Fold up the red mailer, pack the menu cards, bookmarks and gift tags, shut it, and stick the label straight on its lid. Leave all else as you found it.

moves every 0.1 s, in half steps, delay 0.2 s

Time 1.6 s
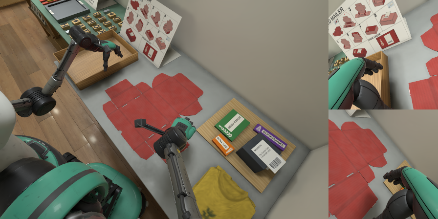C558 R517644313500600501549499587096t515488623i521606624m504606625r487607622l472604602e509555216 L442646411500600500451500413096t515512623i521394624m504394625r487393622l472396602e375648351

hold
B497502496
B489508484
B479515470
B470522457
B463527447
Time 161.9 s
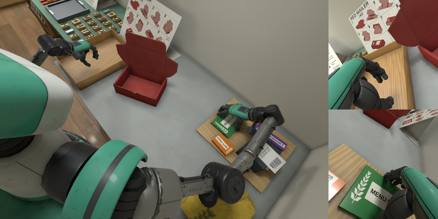C558 R585678345499600501434499575096t515489624i521605624m504605625r487605622l472599605e546626271 L415648415508598516455518413037t515479625i523427626m507427625r490460567l479461560e340645341

R500446500
R498432500
R500426498
R498428498
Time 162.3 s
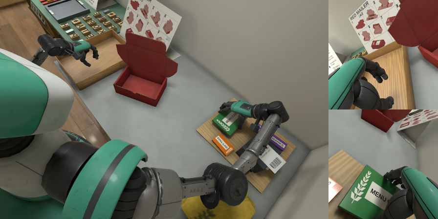C558 R586668346499600501434499576096t515490624i521605624m504605625r487605622l472599605e548623269 L415648415508598516455518413037t515479625i523427626m507427625r490460567l479461560e340645341

R488430503500502502500
R475438510498506502500
R449460520500514500500e504498472
R428488530500520500500e501508456
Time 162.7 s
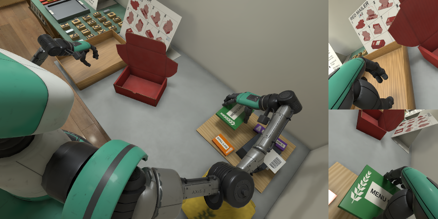C558 R585654346499600501435498576096t515490624i521605624m504605625r487605622l472599605e549620269 L415648415508598516455518413037t515479625i523427626m507427625r490460567l479461560e340645341

R418502532500524502500e497514462
R416506534500524502500t499531504i499482504m500489501r501494501
R415506537500524500500
R416508534500524500500
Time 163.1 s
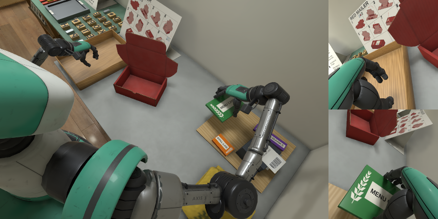C558 R569650353499600501448499586096t515490624i521605624m504605625r487605622l472599605e549622260 L415648415508598516455518413037t515479625i523427626m507427625r490460567l479461560e340645341

R416506534500524502500
R416506534502524502500
R416506534502522502500
R418504534500522502500
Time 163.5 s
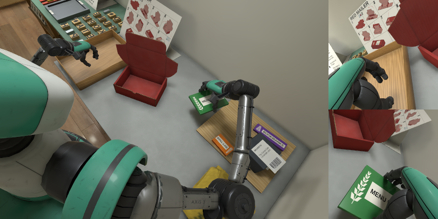C558 R551651361500600501465499594096t515489623i521605624m504604626r488604622l472599605e548625259 L415648415508598516455518413037t515479625i523427626m507427625r490460567l479461560e340645341

R419504536500524500500
R418506534500524500500
R418506534502524500500
R418504534502524500500
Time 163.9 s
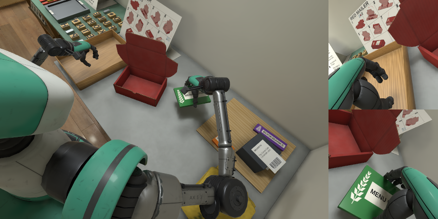C558 R535652368500600502479498598096t515489623i521605624m504604626r488604622l472599605e546628263 L415648415508598516455518413037t515479625i523427626m507427625r490460567l479461560e340645341

R418504534500524500500
R418506534500524500500
R419506536500524500500
R419504536500522500500
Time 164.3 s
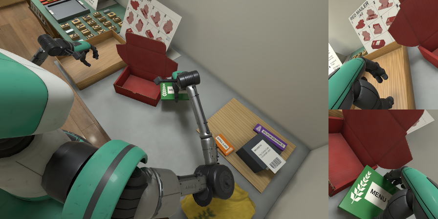C558 R515654377500600503500497600096t515489623i521605624m504604626r488604622l473599605e540636277 L415648415507598516455518413037t515479625i523427626m507427625r490460567l479461560e340645341

R418504534500522500500
R418506534502524500500t498531504i500484504m501490501r500494501
R417506536502524500500
R416504534500522500500
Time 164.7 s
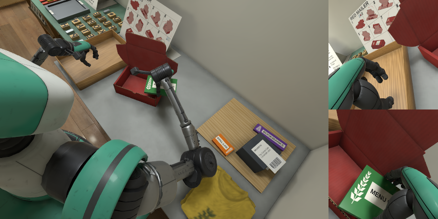C558 R497655385501600503517497598096t515489623i521605624m504604626r488604622l473599605e529641292 L415648415507598516455518413037t515479625i523427626m507427625r490460567l479461560e340645341

R418504534500522500500
R424504534500522500500
R451502520500514500500
hold
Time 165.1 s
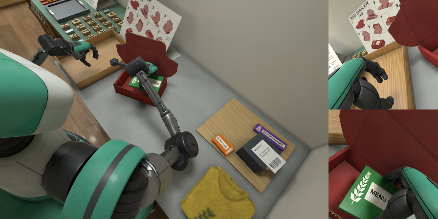C558 R481656392501600503532497595096t514489623i521605625m504605626r487604622l473599605e519642303 L415648415507598516455518413037t515479625i523427626m507427625r490460567l479461560e340645341

hold
hold
hold
hold
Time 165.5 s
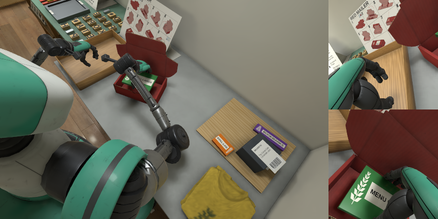C558 R475657394502600503538496592096t514489623i521605625m504605626r487604622l473599605e513642307 L415648415508598516455518413037t515479625i523427626m507427625r490460567l479461560e340645341

R503522508t500531504m500490501
R505544516
R505552512
R502550506
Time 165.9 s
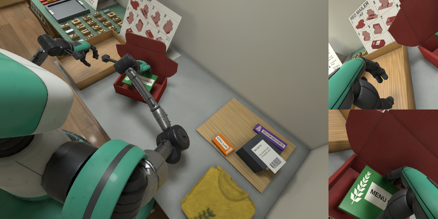C558 R475660396502600503538497592096t514489623i521605625m504604626r487604622l473599605e513643306 L415648415508598516455518413037t515479625i523427626m507427625r490460567l479461560e340645341

R500554502
R500552502
R500540500
R502528500e503504492
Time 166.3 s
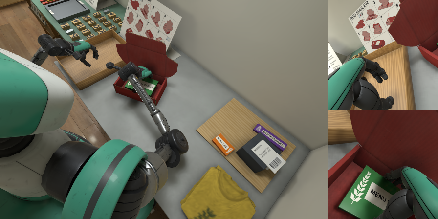C558 R475672397502600503538497593096t514489623i521605625m504604626r487604622l473599605e512647303 L415648415508598516455518413037t515479625i523427626m507427625r490460567l479461560e340645341

R500522500e504502496
R500518500
R500510500
hold
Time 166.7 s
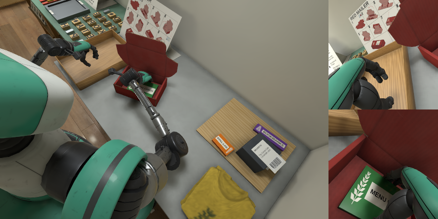C558 R476678397502600504538496593096t514488623i521605625m504604626r487604622l473599605e512647302 L415648415508598516455518413037t515479625i523427626m507427625r490460567l479461560e340645341

hold
R500500502500500500500
hold
Rt501531505i500485504r500493502
hold
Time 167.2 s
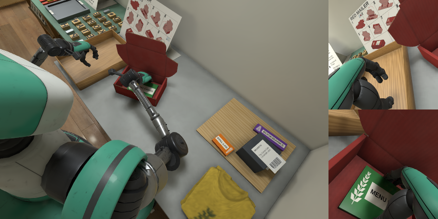C558 R476678397502600504538495593096t514488623i521604625m504604626r487604622l473599605e512647302 L415648415508598516455518413037t515479625i523427626m507427625r490460567l479461560e340645341

hold
R500498500r500495501
hold
hold
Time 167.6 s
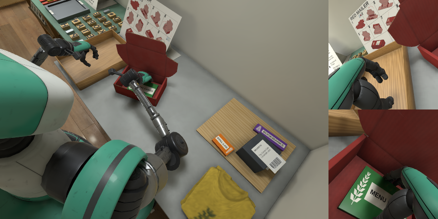C558 R476678397502600504538496593096t515488623i521604625m504604626r487604622l473599605e512647302 L415648415508598516455518413037t515479625i523427626m507427625r490460567l479461560e340645341

hold
R500502500t500523505i500490503m500493501r500496501
R500506498t500508502i500497501m500498500r500499500l500501500
R500508496498502500500t500499500i500501500m500501500r500501500
R500508496i500501500m500501500r500501500
R500508498t499499500i500501500m500502500r500502500l500502499
Rt500499499i500502499m500502499r500502499l500502499
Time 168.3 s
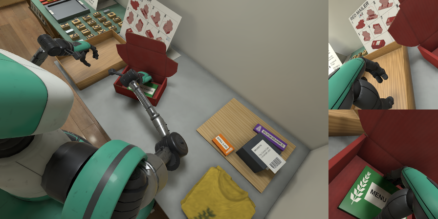C558 R476678397502600504538496592096t514486622i521605624m504605626r487605622l472599605e512647302 L415648415508598516455518413037t515479625i523427626m507427625r490460567l479461560e340645341

Rt500494497i500505497m500506497r500505498l500505497
Rt501495497i500505497m500507496l500505497
Rt501498498i500505496m500508496l500506496
Ri500506496m500509497r500501499l500505497
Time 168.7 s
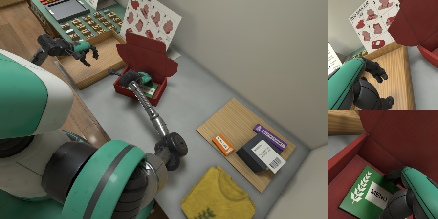C558 R475679397502600504538496592096t514483621i521608623m504606624r487609620l472603603e512648302 L415648415508598516455518413037t515479625i523427626m507427625r490460567l479461560e340645341

Rt501496497i500502498m500510497
Rt501493496i500499501m500510497
Rt501491495
Rt501493497m500506499
